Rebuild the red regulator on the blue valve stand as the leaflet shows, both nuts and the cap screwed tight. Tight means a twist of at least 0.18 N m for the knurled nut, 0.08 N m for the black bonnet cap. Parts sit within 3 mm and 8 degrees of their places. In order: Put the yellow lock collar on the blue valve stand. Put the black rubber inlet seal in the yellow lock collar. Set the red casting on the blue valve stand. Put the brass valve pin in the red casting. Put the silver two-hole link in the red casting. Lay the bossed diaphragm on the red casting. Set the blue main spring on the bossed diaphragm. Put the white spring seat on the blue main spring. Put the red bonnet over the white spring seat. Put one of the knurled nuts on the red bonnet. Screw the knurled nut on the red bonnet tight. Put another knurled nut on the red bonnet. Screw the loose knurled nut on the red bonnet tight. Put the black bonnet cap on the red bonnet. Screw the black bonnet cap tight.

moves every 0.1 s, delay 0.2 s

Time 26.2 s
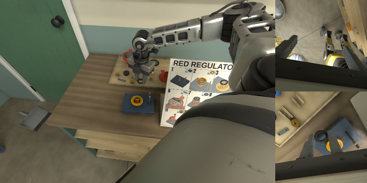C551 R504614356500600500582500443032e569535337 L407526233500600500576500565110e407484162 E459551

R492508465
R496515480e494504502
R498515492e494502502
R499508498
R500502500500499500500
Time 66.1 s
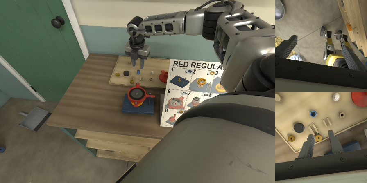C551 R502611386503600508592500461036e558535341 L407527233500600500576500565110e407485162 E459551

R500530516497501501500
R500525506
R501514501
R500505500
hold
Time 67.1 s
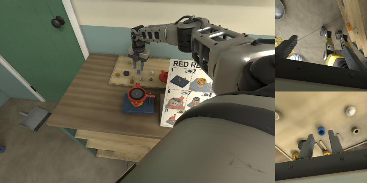C551 R502626396500600500591500458036e542546341 L407527233500600500576500565110e407485162 E459551

R500511500
R500508500
R500505500
R500502500
hold
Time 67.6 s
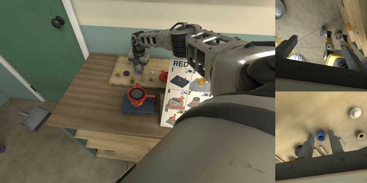C551 R503632396500600499590500457036e538549340 L407527233500600500576500565110e407485162 E459551

hold
R500500500501500500475
hold
hold
hold
hold
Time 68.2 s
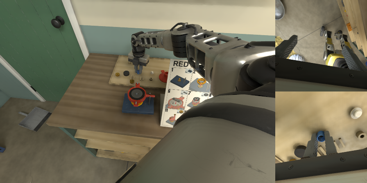C551 R502632396500600500590500457018e539550340 L407527233500600500576500565110e407485162 E459551

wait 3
R500493500
R500481500
R500468497
R500458492
R500455485499500500500
R500456476
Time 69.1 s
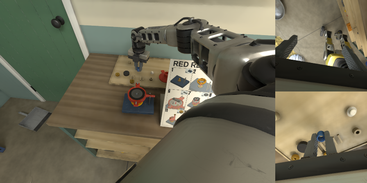C551 R502625395500600501590500457018e543545341 L407527233500600500576500565110e407485162 E459551

R499461468499499499500
R499467462
R498472458499499500500
R498477455
R498482452499499500500
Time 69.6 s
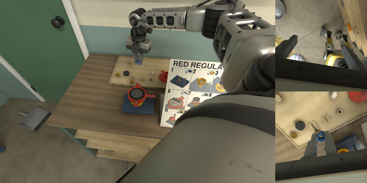C551 R502603382500600500591500458018e559534340 L407527233500600500576500565110e407485162 E459551

R498489450
R498496449e512495496
R498502449499499500500
R498509452
R499517459
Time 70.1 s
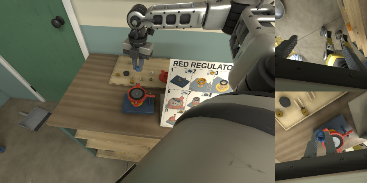C551 R501594357500600501591500459018e570530337 L407527233500600500576500565110e407485162 E459551

R499522471
R499522484
R499517494
hold
R500502500
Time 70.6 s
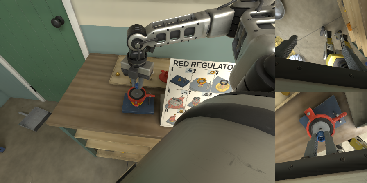C551 R500602338500600500592500460018e571532336 L407527233500600500576500565110e407484162 E459551

hold
hold
R500501500
R499503500
R499505500
R499506500
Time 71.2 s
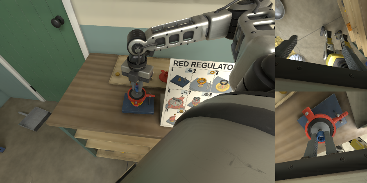C551 R500605338500600500592500460018e571533337 L407527233500600500576500565110e407485162 E459551

R499506500
R500506500
R500506500
R500505500
R500506500
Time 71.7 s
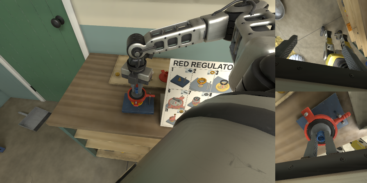C551 R500608338500600500592500460018e570534337 L407527233500600500576500565110e407485162 E459551

R500505500
R500503500
hold
hold
R500501500500499500519
hold
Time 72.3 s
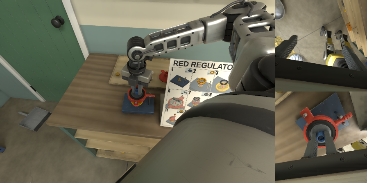C551 R500610338500600500592500460018e569535337 L407527233500600500576500565110e407485162 E459551

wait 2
R500500500
hold
R500492500
R500479500
R504473510
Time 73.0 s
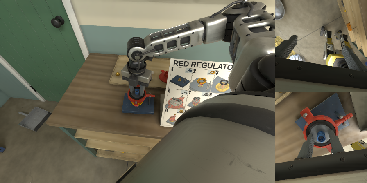C551 R500610338500600500592500461037e569535337 L407527233500600500576500565110e407485162 E459551

R510477526500501500500
R516489540
R519503547
R520511549
R520513550500501500500e500500500
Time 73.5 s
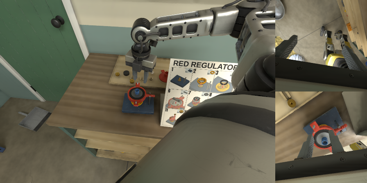C551 R505601350500600500592500460037e574532335 L407527233500600500576500565110e407485162 E459551

R520513550e496499502
R520513550
R520514549501501500500
R520516549
R518522544
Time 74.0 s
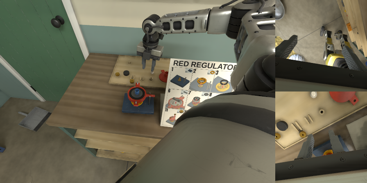C551 R516608377500600499591500459037e573533336 L407527233500600500576500565110e407485162 E459551

R513530534
R508533522
R504530511
R501520503
R500509500
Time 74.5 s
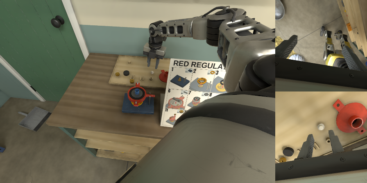C551 R523621395500600499591500458037e562539339 L407526233500600500576500565110e407485162 E459551

hold
hold
R500509500500501500500
R500516500
R500518500500501500500
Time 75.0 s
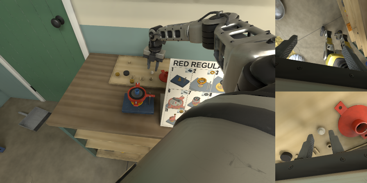C551 R524625395500600500591500458037e559542339 L407526233500600500576500565110e407484162 E459551

R500514500
R500508500
hold
R500500500
hold
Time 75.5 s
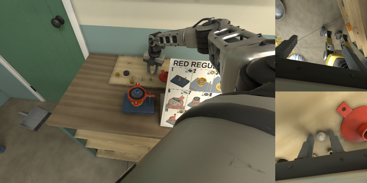C551 R524632395500600500590500457037e556546339 L407526233500600500576500565110e407484162 E459551

R500500500500500500463
hold
hold
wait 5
R500497500
R500486500
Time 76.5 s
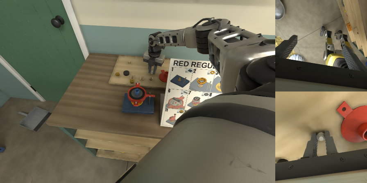C551 R524632395500600500590500457019e556546339 L407526233500600500576500565110e407484162 E459551

R500472498
R497460491
R493455482
R488461469
R484471459499499500500
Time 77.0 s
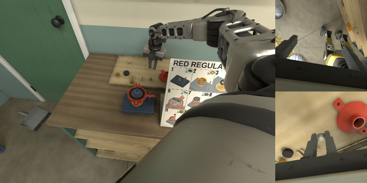C551 R522619393500600500590501457019e562540339 L407527233500600500576500565110e407484162 E459551

R482479453e518486494
R480483451499499500500e513489495
R480486450
R480486450499499500500
R480486450
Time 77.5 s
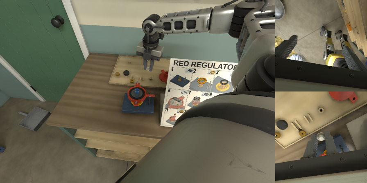C551 R513605370500600500591501458019e574532335 L407526233500600500576500565110e407484162 E459551

R480486451500499500500
R480488452
R482493456499499500500
R488504470
R494514484
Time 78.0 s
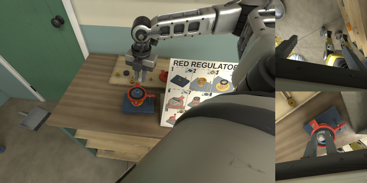C551 R503598344500600501591501460019e574531335 L407526233500600500576500565110e407484162 E459551

R497513494
hold
hold
hold
R501501500
R500504500
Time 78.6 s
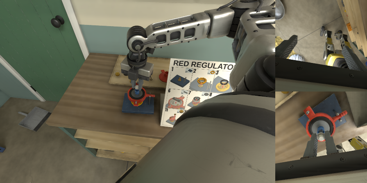C551 R500602338500600500592500460019e571532336 L407526233500600500576500565110e407484162 E459551

R500506500
R499506500
R500505500
R500506501
R500506501
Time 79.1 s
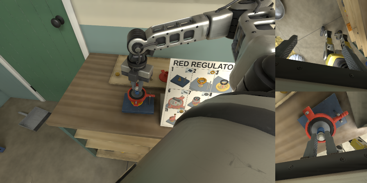C551 R500604338500600500592500460019e571533336 L407526233500600500576500565110e407484162 E459551

R500504500
hold
hold
hold
R500501500500500499526
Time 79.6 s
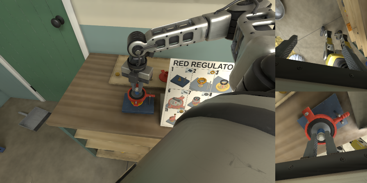C551 R500606338499600500592501460019e570534337 L407526233500600500576500565110e407484162 E459551

hold
hold
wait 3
R500496500
R500484500
R502472503
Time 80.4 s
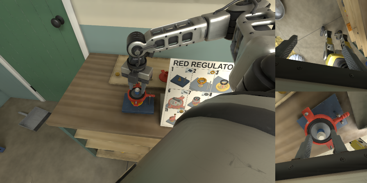C551 R500606338500600500592500460045e570534337 L407526233500600500576500565110e407484162 E459551

R508463509
R515460517500501500500
R524467526
R530477532499502500500
R533485536
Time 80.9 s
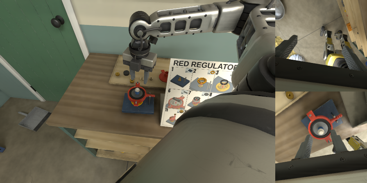C551 R505589343500600500591500459045e578529333 L407526233500600500576500565110e407484162 E459551

R534492538500502500500
R534500538501502499500
R534508537501502499500
R533516536500502500500
R532522535500502500500
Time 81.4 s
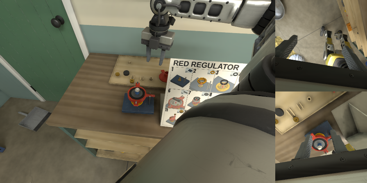C551 R521584360500600500590500457045e585528328 L407526233500600500576500565110e407484162 E459551

R530528532e501501500
R527532530501502499500e497502503
R524537526e493504506
R519540522500501500500e490506507
R513541516
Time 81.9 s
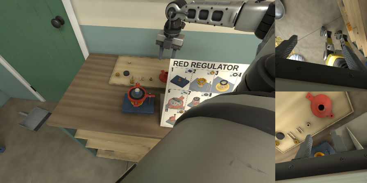C551 R537597378500600499589499454045e586530328 L407527233500600500576500565110e407485162 E459551

R509539510501501500500
R504532504
R501522501
R500511500
hold
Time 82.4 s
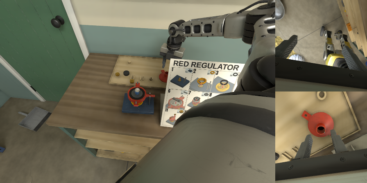C551 R544617386500600499588499452045e581534331 L407527233500600500576500565110e407485162 E459551

hold
R500506500
R500513500
R500516500500499500500
R500514500
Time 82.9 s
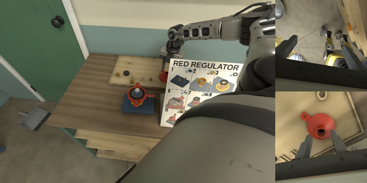C551 R544622386500600500588500452045e579536332 L407527233500600500576500565110e407485162 E459551

R499512500
R500509500
R500505500
hold
hold
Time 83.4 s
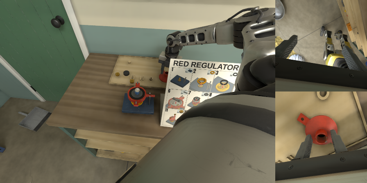C551 R544628386500600500588500453045e578538333 L407527233500600500576500565110e407485162 E459551

hold
R500500500500500500460
R500500500500500500460
R500500500500500500466
hold
hold
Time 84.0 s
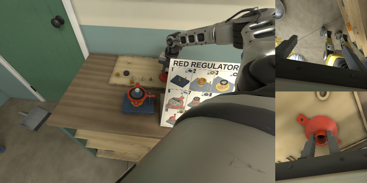C551 R544628386500600500588500453028e577538333 L407527233500600500576500565110e407485162 E459551

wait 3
R500493500
R500481500
R499467499
R498455497
R495449494
R491449490
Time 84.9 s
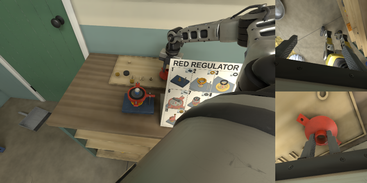C551 R544621386500600500588500453028e580535331 L407527233500600500576500565110e407485162 E459551

R485452484500501500500
R480456479500503500500
R475464473499505500500
R470472467499507500500
R466482463499508500500
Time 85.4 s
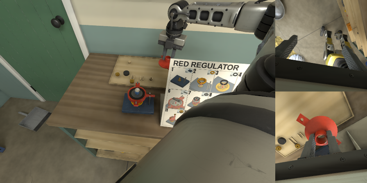C551 R538595379500600501587500451028e587530327 L407527233500600500576500565110e407485162 E459551

R464490462500507500500
R464496461500506500500e490496507 Le500500501
R464499460499506501500
R463500460499507501500
R463503460499507500500
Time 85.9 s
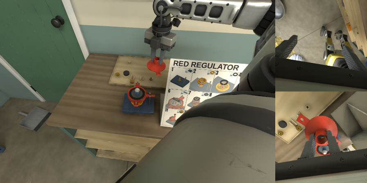C551 R520586360501600501580500441028e585528329 L407527233500600500576500565110e407484162 E459551

R467509464500506500500
R474521471500505500500
R483527481
R491526491
R497519497500501501500
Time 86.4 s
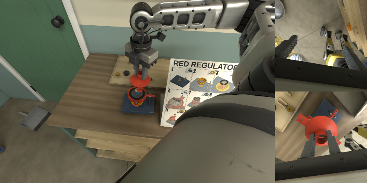C551 R503590340501600500573500432028e574529335 L407527233500600500576500565110e407485162 E459551

hold
hold
hold
hold
R500500500
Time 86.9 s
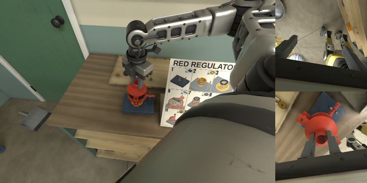C551 R500598338500600500572500431028e571532336 L407527233500600500576500565110e407485162 E459551

R500502500
R500505500
R500506500500499499500
R500506500e497497502
R500506500e497498501
R500505500
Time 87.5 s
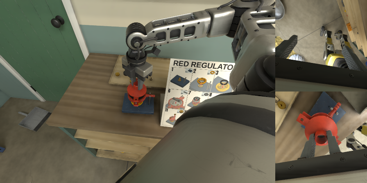C551 R500600338501600500573500431028e571532336 L407526233500600500576500565110e407484162 E459551

R500505500
R500505500
R500505500
R500506500
R500506500
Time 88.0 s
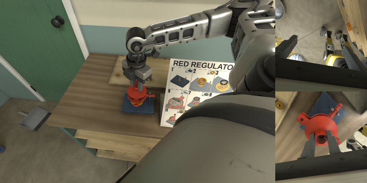C551 R500603338501600500573500431028e570532337 L407527233500600500576500565110e407485162 E459551

R500500500
hold
hold
hold
hold
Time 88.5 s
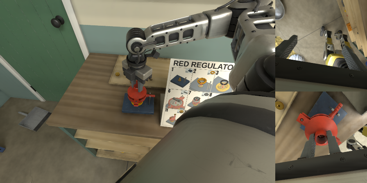C551 R500604338501600500573500431028e570532337 L407527233500600500576500565110e407485162 E459551

hold
R500499500
R500495500
R500491500
R500490500
R500491500
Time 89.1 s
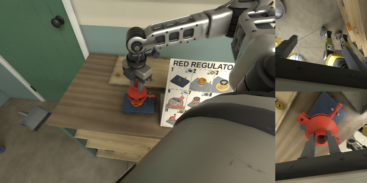C551 R500602338501600500573500431028e570532337 L407527233500600500576500565110e407485162 E459551

R500494500
R500498500499500500500
hold
hold
hold
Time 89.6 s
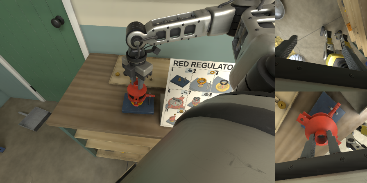C551 R500599338501600499573499431028e571531337 L407527233500600500576500565110e407485162 E459551

R500502499
R499505499501501500500
R499506500
R500505500
R500505500
R500506500
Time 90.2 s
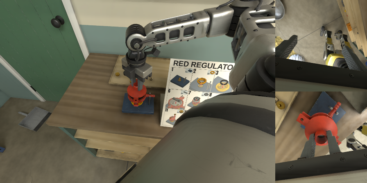C551 R500601338501600500572500431028e570532337 L407527233500600500576500565110e407485162 E459551

R500506500
R500505500
R500506500
R500508500
R499506500
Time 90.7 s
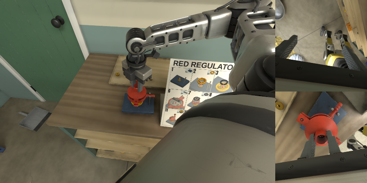C551 R500604338501600501572500431028e570533337 L407527233500600500576500565110e407485162 E459551

R500504500
R500502500
hold
hold
R500501500500500500515
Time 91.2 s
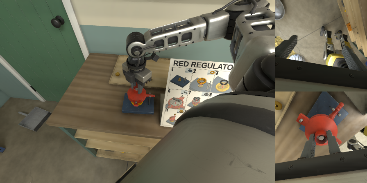C551 R500607338500600500572500431028e570534337 L407527233500600500576500565110e407485162 E459551

hold
hold
hold
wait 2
R500494500
R500482500
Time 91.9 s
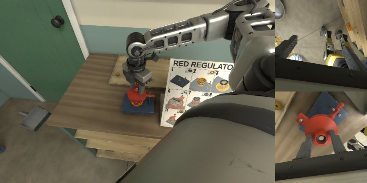C551 R500607338500600500572500431043e570534337 L407527233500600500576500565110e407485162 E459551

R499475506500499500500
R497477519500498500500
R494488532500497500500
R492505540500495500500
R491518543500495500500
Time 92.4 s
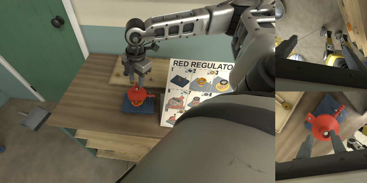C551 R499597343500600500573500432043e570531337 L407527233500600500576500565110e407485162 E459551

R492523545500495500500e479504507
R492525544500494500500
R493528541501494500500
R494533534501495500500
R496537525
